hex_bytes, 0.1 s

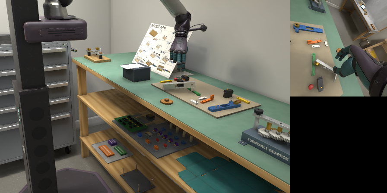R 184 315 1236, 4 100 7, -21 7 -97, 29, tips 16 25 124, 24 69 126, 6 69 126, -10 40 66, -21 39 60. Base. Camera 1301, 1 36 93, 100 -4 0

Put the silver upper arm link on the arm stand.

8447F18898197F17EEB35800800800800800800800800800800800800800800800800800800
